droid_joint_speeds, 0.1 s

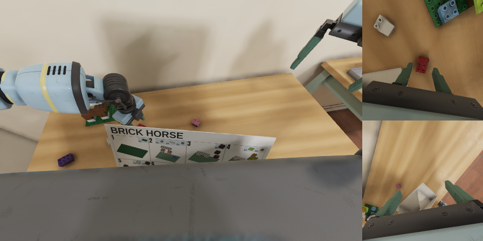R joints 134 68 -79 118 -71 110 -87, 400 -340 351, 0 0 -100, -65 -76 0, 110. L joints 117 38 -113 109 -98 68 -49, 458 172 59, 0 -1 -100, 85 -53 0, 51. Torso joints 402. Base. Head -3 60. Camera 182 -4 549, 49 -3 -87, -5 -100 0

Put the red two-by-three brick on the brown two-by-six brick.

[0.00, 0.00, 0.00, 0.00, 0.00, 0.00, -0.01, 0.00, -0.01, 0.00, 0.00, -0.01, 0.00, 0.00, -0.01, 0.54, 0.000, 0.000, 0.000, 0.00, 0.00, 0.00]
